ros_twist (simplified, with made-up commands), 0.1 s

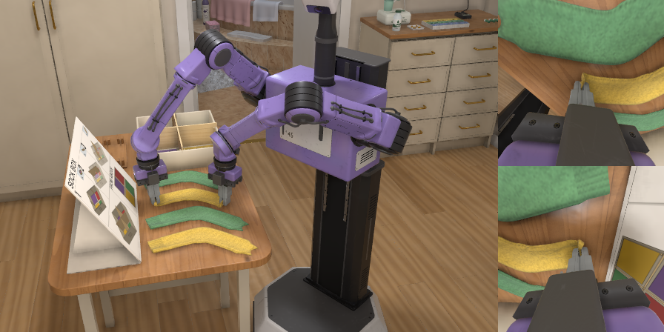R 475 -314 14, -4 1 -100, 93 -37 -4, 4. L 325 -150 14, 1 -4 -100, 25 -97 4, 3. Base. Camera 1264 917 917, -61 -62 -48, -71 71 -1

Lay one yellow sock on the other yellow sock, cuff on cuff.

right_twist: {linear: {x: 0.010, y: 0.027, z: 0.094}, angular: {x: -0.01, y: -0.04, z: -0.01}}
right_gripper: {position: 0.007}
left_twist: {linear: {x: 0.009, y: 0.025, z: 0.096}, angular: {x: 0.04, y: 0.01, z: 0.01}}
left_gripper: {position: 0.001}
cmd_vel: {linear: {x: 0.000, y: 0.000}, angular: {z: 0.00}}
